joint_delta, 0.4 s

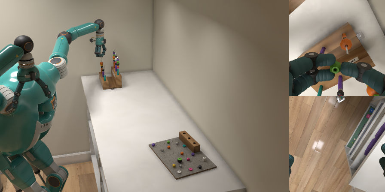R joints 170 100 -91 121 140 -116 4, 278 -284 1166, -1 0 -100, 47 88 0, 126, tips 0 -75 146, 12 74 147, -12 74 147. L joints 112 140 -97 56 -73 98 26, 106 783 990, 4 -5 -100, 10 99 -5, 5, tips 0 13 129, 12 -10 131, -12 -10 130. Torso joints 393. Base. Camera 1088 -1331 1772, -27 86 -43, 95 30 0

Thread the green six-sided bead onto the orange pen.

L482486491490475478494495t500498499i500503499m500502499 B500500500
